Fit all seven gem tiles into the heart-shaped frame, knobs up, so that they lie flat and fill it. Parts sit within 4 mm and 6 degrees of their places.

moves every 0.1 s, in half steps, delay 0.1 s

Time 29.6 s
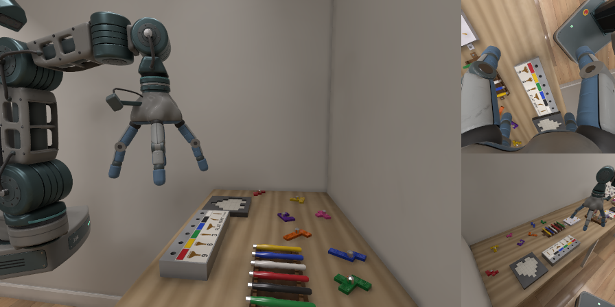C508 R461524373500600500473500596160t500407658i593500658m500593658r407500658e391468379

hold
R500494500
R500482500e500482500
R500466500e500464500
R500452500e500454500
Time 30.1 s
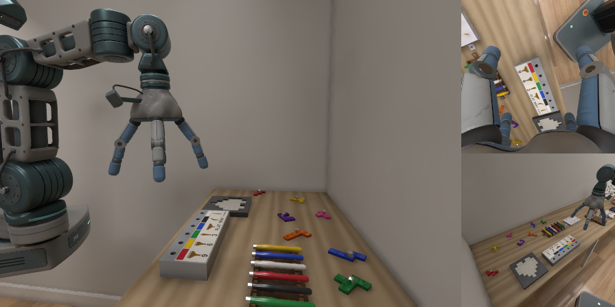C508 R461522373500600500473500596160t500407658i593500658m500593658r407500658e391467379

R500444500e500454504
R499444502e500456504
R499452502e500458500
R500458500e503458499
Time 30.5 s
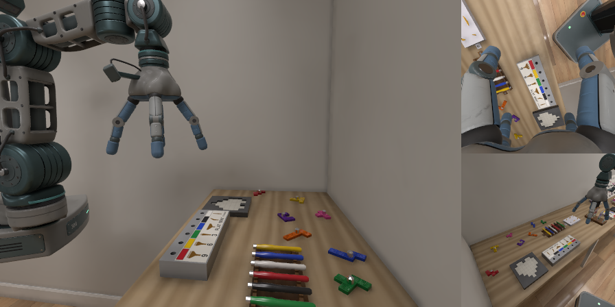C508 R461511373500600500473500596160t500407658i593500658m500593658r407500658e390457379

R501464498e503458499
R500474500e502460496
Re502478494
hold
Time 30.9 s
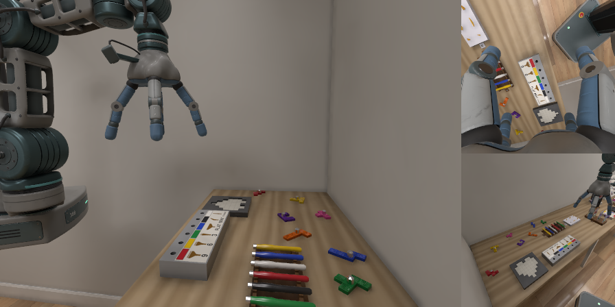C508 R461504373500600500473500596160t500407658i593500658m500593658r407500658e390448379

hold
hold
hold
B501500500
B508500498
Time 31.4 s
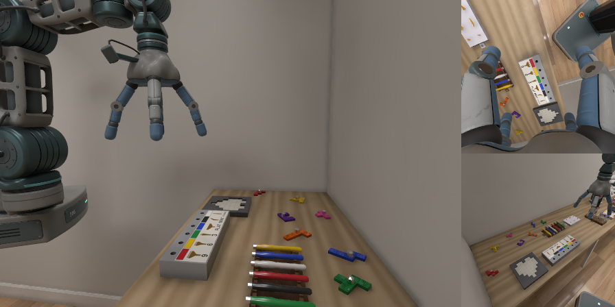C508 R461504373500600500473500596160t500407658i593500658m500593658r407500658e390448379

B520500494
B533500490
B544499487
B552499485
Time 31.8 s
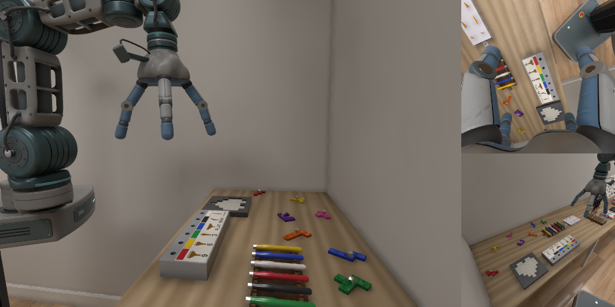C508 R469504373500600500475500597160t500407658i593500658m500593658r407500658e398448380

B558499485
B561499485
B562499484
B560499484
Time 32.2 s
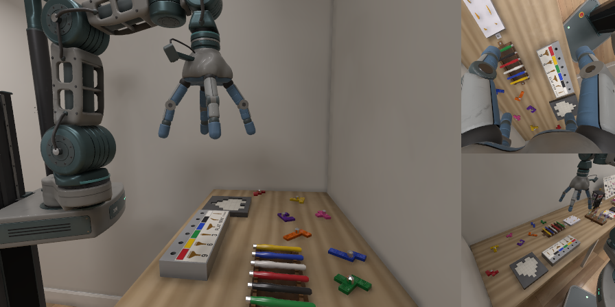C508 R492504373500600500479500598160t500407658i593500658m500593658r407500658e421448384

B556499485
B548499487
B539500490
B528500494
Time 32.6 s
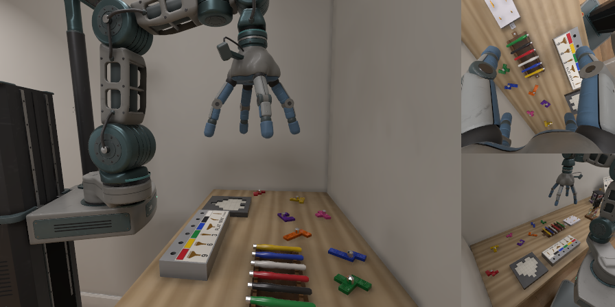C508 R514504372500600500484500599160t500407658i593500658m500593658r407500658e444448386

B515500496
hold
hold
hold
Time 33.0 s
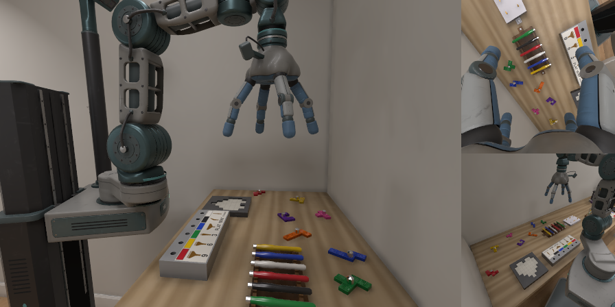C508 R521504371500600500485500599160t500407658i593500658m500593658r407500658e451448386

hold
hold
hold
R500506500t500511500i490500500m500490500r510500500
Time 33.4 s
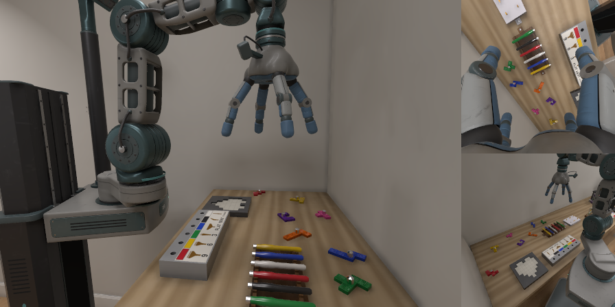C508 R521504371500600500485500599160t500407658i593500658m500593658r407500658e451448386

R503518499t500512500i488500500m500488500r512500500
R508534497500504500500t500511500i489500500m500489500r511500500
R518550493500512500500t500510499i490500499m500490499r510500499
R538568488500526500500t500511500i490500500m500490500r510500500
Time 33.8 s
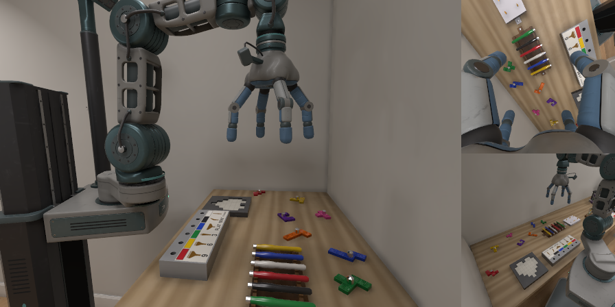C508 R522508371500600500486500599144t500419658i582500658m500582658r418500658e452448386

R555584483500542500500t500511500i489500500m500489500r511500500
R569594475500552500500t500512500i489500500m500489500r511500500
R576598474498558499500t500511500i489500500m500489500r511500500
R580600471498560499500t500511500i489500500m500489500r511500500
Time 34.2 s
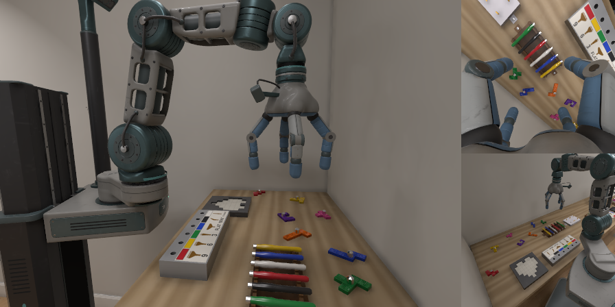C508 R532525367499600501514500599118t500433658i570500658m500570658r430500658e464450384

R579600473499560497500t500512500i489500500m500489500r511500500
R579600473499560497500t500512500i489500500m500489500r511500500
R572598474499558497500t500512500i488500500m500488500r512500500
R561598480499550497500t500512500i488500500m500488500r512500500
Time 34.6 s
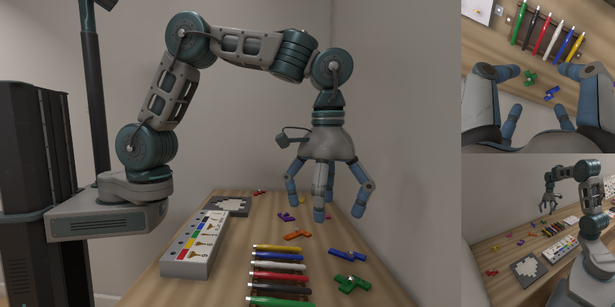C508 R549546362499600501555500584090t500448658i557500658m500557658r443500658e484459381

R546592485499542497500t500513500i488500500m500488500r512500500
R528578490499528497500t500513500i487500500m500487500r513500500
R516562494499514497500t500513500i487500500m500487500r513500500
R505540498t500513500i487500500m500487500r513500500
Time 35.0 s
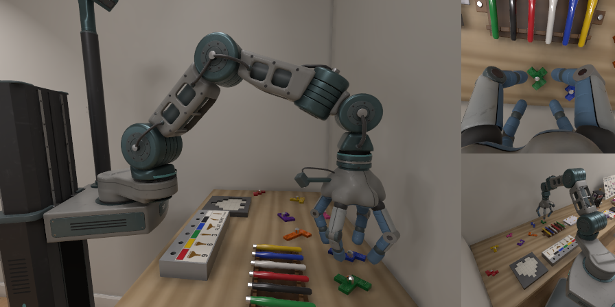C508 R559566358499600501577500563059t500464658i542500658m500542658r458500658e497469378

R502522501t500506499i487500499m500487499r513500499
R500508500t500506499i488500499m500488499r512500499
R500502500t500508497i488500496m500488496r512500496
Rt500503500i496500500m500496500r504500500
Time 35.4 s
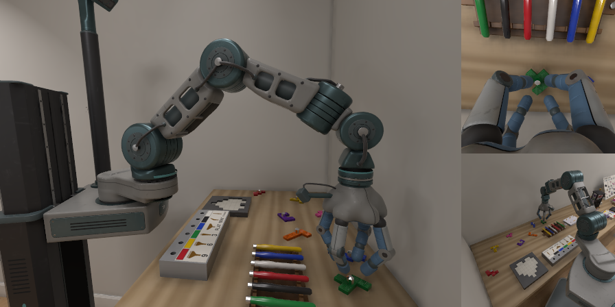C508 R560572358500600501578500562033t500475657i527500657m500527657r473500657e499472378

Rt500507497i489500495m500489495r511500495
R500500500t500498502i501500502m500501502r499500502
R500504500500502500500t500506498i491500496m500491496r509500496
R501508498t500496501i505500502m500505502r495500502
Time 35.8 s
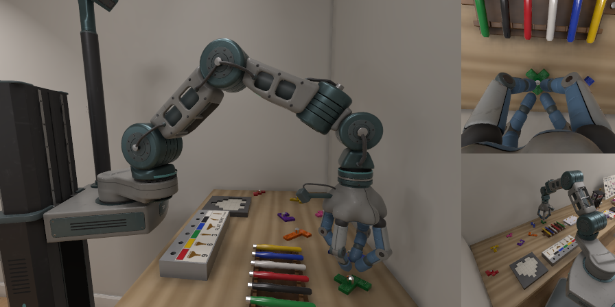C508 R559572358500600500578500562017t500482655i518500655m500518655r482500655e499472378

R501512498t500496501i504500502m500504502r496500502
R501512498t500495502
R500512500
R500510500
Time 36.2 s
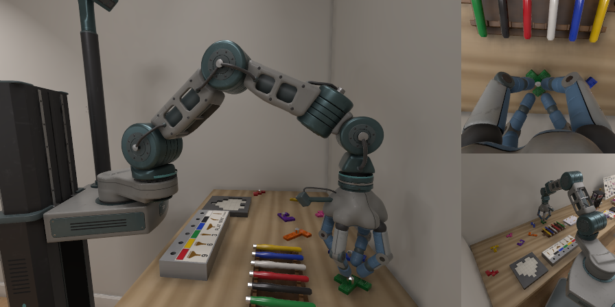C508 R560574358500600501579500561024t500478657i521500657m500521657r479500657e500473378

R500510500
R500512500
R500512500
R500512500
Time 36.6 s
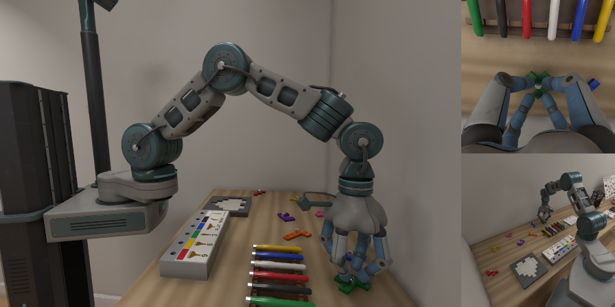C508 R560576358500600500579500561025t500478657i522500657m500522657r478500657e501474377

R500510500
R500510500
R500512500
R500512500
